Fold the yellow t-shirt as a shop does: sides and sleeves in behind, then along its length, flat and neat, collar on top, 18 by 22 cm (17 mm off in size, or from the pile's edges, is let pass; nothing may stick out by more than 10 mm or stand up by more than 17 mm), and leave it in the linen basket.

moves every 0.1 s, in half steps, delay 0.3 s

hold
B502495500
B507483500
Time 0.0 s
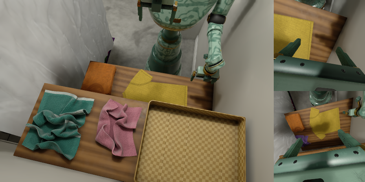C568 R518645386501600501599499485110e449600408 L592755371499600500599501485110e605704442

R496500500 B513469500
B517461500
B516462500
B512473500
hold
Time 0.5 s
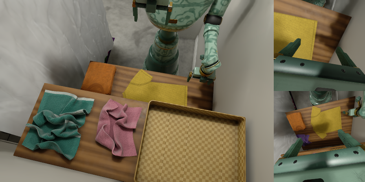C568 R507645384500600501599500485110e438600405 L581755368499600500599501485110e594704439

hold
hold
hold
hold
hold
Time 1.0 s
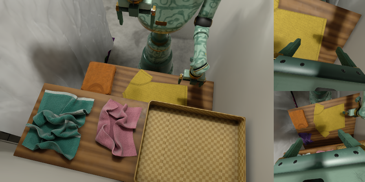C568 R501645382500600501599500485110e431600403 L575755366499600500599501485110e587704437

hold
hold
hold
hold
hold
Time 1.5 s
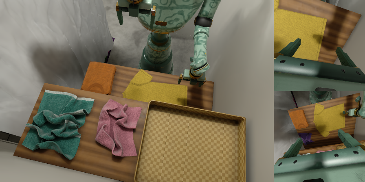C568 R499645381501600501599499485110e431600403 L574755366499600500599501485110e587704437

R498504499
R502510501e500512500 L502498501e494510499
R504516502e500518500 Le489518500
R501516503e500518500 L500500500
R497508501
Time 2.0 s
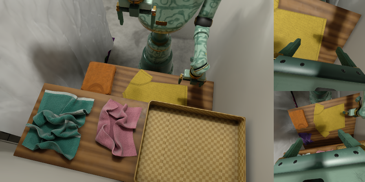C568 R499646381501600501599499485110e431601403 L574755366499600500599501485110e587704437

hold
hold
R502500501
hold
hold
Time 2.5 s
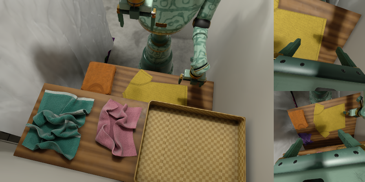C568 R499649381501600501599499485110e430603403 L574755366499600500599501485110e585707437

L500500504500506500500
L501500507500514500495
L501500507500520500500
L501498507500522500497
L500498509500524500500
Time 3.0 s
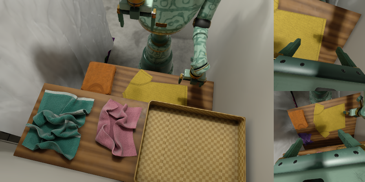C568 R499649381501600501599499485110e431603403 L574755367499600500598501480105e586707438

L502500510500526500496
L503500512500530500500
L503500512500532500496
L503500512500532500500
L502500512500532500495
